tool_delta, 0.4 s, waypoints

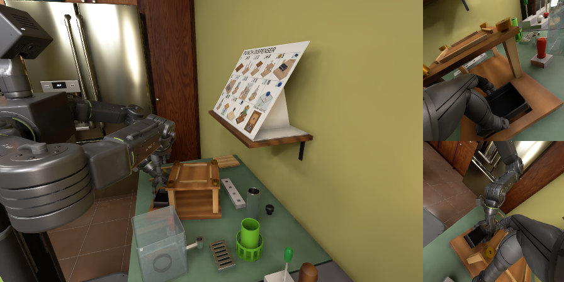R -182 339 608, 0 100 0, -29 0 96, 81, tips 13 -18 99, 18 96 101, 3 98 101, -11 98 98, -24 95 80. L -208 508 716, 0 96 -27, -100 -1 -2, 55, tips 13 -4 105, 20 -72 106, 5 -72 105, -9 -36 47, -18 -36 43. Base. Camera 549, -1 36 93, 100 2 0

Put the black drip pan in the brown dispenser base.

R500501500500500500500t500499500i500503498m500500501r500500501l500499500 L498501509506497502485t499483499i499507500m500507499r501501500l500500500 B500500500
